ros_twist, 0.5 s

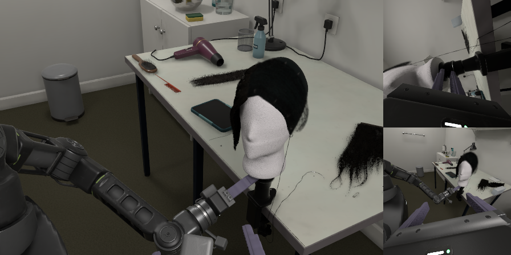R 329 -187 334, 43 79 -44, 90 -33 29, 110. L 644 126 99, 96 15 24, 11 57 -81, 18. Camera 173 -464 721, 38 75 -54, 89 -45 0

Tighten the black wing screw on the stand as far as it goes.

right_twist: {linear: {x: 0.001, y: -0.002, z: 0.000}, angular: {x: 0.00, y: 0.00, z: 0.00}}
right_gripper: {position: 0.110}
left_twist: {linear: {x: -0.052, y: -0.011, z: -0.014}, angular: {x: -0.01, y: -0.01, z: -0.01}}
left_gripper: {position: 0.018}
